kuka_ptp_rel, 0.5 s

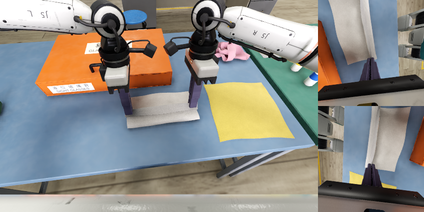R joints 81 27 -80 91 -88 102 -32, 435 -112 63, -20 -2 -98, 97 12 -20, 2. L joints 106 26 -113 98 -66 76 -19, 407 98 63, -20 -2 -98, -97 -12 20, 2. Torso joints 304. Base. Head 0 55. Camera 142 0 462, 57 0 -82, 0 -100 0

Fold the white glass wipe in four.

R: PTP_REL {A1 0.56, A2 -8.17, A3 -3.86, A4 -19.44, A5 2.52, A6 1.12, A7 -10.71}
R: GRIP(0.0)
L: PTP_REL {A1 -6.05, A2 -4.14, A3 0.32, A4 -15.55, A5 3.90, A6 4.85, A7 -10.63}
L: GRIP(0.0)
